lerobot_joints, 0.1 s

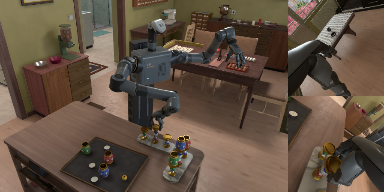R joints 75 58 -79 103 112 -106 -137, 468 -204 145, 1 0 -100, -96 -30 -1, 46, tips 16 14 124, 26 77 125, 6 76 124, -13 40 63. L joints 0 76 47 120 85 -104 20, 422 463 449, 0 0 -100, -100 0 0, 96, tips 17 13 122, 29 -106 123, 6 -107 125, -18 -107 121. Torso joints 680. Camera 1442 -857 1020, -76 43 -49, 49 87 2
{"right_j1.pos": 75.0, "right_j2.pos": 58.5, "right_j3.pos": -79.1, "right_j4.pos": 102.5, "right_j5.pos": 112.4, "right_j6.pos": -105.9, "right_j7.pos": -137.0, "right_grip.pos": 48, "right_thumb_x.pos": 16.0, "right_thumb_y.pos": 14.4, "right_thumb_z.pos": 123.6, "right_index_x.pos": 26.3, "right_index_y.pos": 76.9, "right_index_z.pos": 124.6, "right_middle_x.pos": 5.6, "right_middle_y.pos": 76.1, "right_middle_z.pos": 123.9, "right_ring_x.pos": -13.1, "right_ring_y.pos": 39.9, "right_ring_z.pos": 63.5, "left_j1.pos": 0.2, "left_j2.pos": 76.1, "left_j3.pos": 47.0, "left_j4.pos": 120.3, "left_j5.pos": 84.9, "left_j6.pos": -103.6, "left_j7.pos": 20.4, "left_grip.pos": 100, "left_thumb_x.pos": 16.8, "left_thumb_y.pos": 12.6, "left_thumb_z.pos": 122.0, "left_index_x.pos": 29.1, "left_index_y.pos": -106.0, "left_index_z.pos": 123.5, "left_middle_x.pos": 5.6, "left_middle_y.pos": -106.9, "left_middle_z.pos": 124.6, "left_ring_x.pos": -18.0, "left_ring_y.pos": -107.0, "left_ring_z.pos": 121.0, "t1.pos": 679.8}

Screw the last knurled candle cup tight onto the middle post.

{"right_j1.pos": 74.1, "right_j2.pos": 58.7, "right_j3.pos": -78.7, "right_j4.pos": 101.2, "right_j5.pos": 113.9, "right_j6.pos": -104.3, "right_j7.pos": -133.4, "right_grip.pos": 32, "right_thumb_x.pos": 20.4, "right_thumb_y.pos": 53.8, "right_thumb_z.pos": 111.8, "right_index_x.pos": 24.3, "right_index_y.pos": 56.1, "right_index_z.pos": 119.7, "right_middle_x.pos": 5.6, "right_middle_y.pos": 57.2, "right_middle_z.pos": 118.1, "right_ring_x.pos": -13.1, "right_ring_y.pos": 39.9, "right_ring_z.pos": 61.2, "left_j1.pos": 0.4, "left_j2.pos": 76.3, "left_j3.pos": 46.7, "left_j4.pos": 120.1, "left_j5.pos": 84.9, "left_j6.pos": -103.5, "left_j7.pos": 20.5, "left_grip.pos": 100, "left_thumb_x.pos": 16.8, "left_thumb_y.pos": 12.6, "left_thumb_z.pos": 122.0, "left_index_x.pos": 29.1, "left_index_y.pos": -106.0, "left_index_z.pos": 123.5, "left_middle_x.pos": 5.6, "left_middle_y.pos": -106.9, "left_middle_z.pos": 124.6, "left_ring_x.pos": -18.0, "left_ring_y.pos": -107.0, "left_ring_z.pos": 121.0, "t1.pos": 679.3}
